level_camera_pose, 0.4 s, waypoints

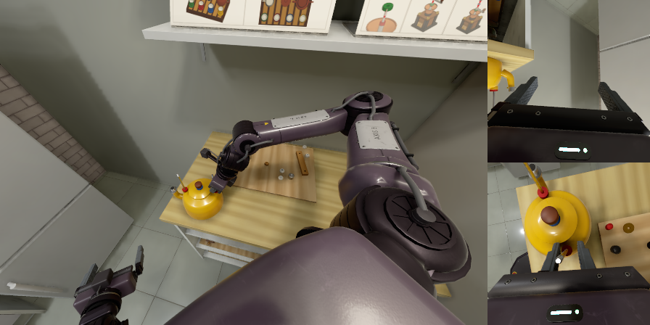R -110 529 352, -41 90 15, 34 1 94, 30. L -380 563 110, -43 47 77, -89 -9 -44, 110. Base. Head -35 48. Camera 648, 0 74 67, 100 0 0
R472632338459590515534501594030 L405641278457547577411491456110 B500500500 E500500

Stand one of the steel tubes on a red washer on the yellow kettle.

R473610338459590515534500594030 L405641277457547577411491456110 E501500
